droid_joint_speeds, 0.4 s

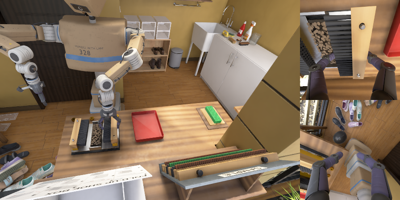R joints 112 45 -118 121 -71 6 -46, 334 -302 985, 0 0 -100, -87 -49 0, 36, tips 0 -27 146, 0 26 147. L joints 91 -3 -118 60 -62 6 69, 488 99 900, 15 1 -99, -5 100 0, 74, tips 0 47 146, 0 -44 146. Torso joints 571. Base. Camera 1091 217 1689, -72 13 -68, 11 99 8

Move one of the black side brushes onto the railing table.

[0.00, 0.00, 0.00, 0.00, 0.00, 0.00, 0.00, 0.72, 0.000, 0.000, 0.000, 0.000, 0.000, 0.000, 0.24, 0.08, 0.16, 0.20, -0.21, 0.07, 0.06, 0.53, 0.000, 0.000, 0.000, 0.000, 0.000, 0.000, 0.000, 0.000, 0.000, 0.000]
